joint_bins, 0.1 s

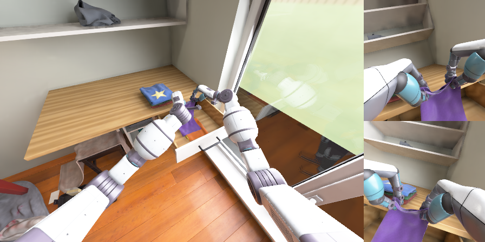R joints 65 15 -14 78 67 -50 -26, 932 -78 848, 28 57 -78, 75 38 54, 0, tips 21 48 154, 29 64 155, 6 60 154. L joints 63 14 -44 97 -25 -68 77, 887 10 849, 61 -10 -79, -75 -39 -54, 0, tips 20 -44 153, 29 -61 154, 6 -59 154. Torso joints 402. Base. Head 0 46. Camera 228 0 1353, 69 0 -72, 0 -100 0

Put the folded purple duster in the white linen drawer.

128 128 128 127 128 129 127 0 128 128 128 128 128 128 128 128 128 127 128 129 127 129 130 129 0 128 128 128 128 128 128 128 128 128 128 128 128 128 128 128
